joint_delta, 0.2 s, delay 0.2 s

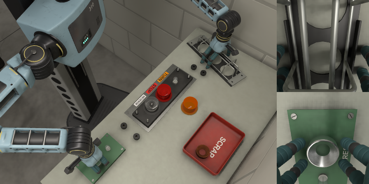R joints 75 104 -86 129 -94 79 44, 315 -405 38, -1 0 -100, -95 31 1, 48, tips 19 -32 131, 19 32 131, -19 32 131, -19 -32 131. L joints 84 31 -94 60 89 -82 86, 597 231 15, 0 0 -100, -55 -84 0, 107, tips 19 62 131, 19 -62 131, -19 -62 131, -19 62 131. Torso joints 679. Base. Camera 596 -530 927, -24 44 -87, 91 40 -5

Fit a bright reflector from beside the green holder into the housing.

R492497492498490485503486t500505500i500492500m500492500r500508500 L500500500500500500500501t500500500i500500500m500500500r500499500 B500500500
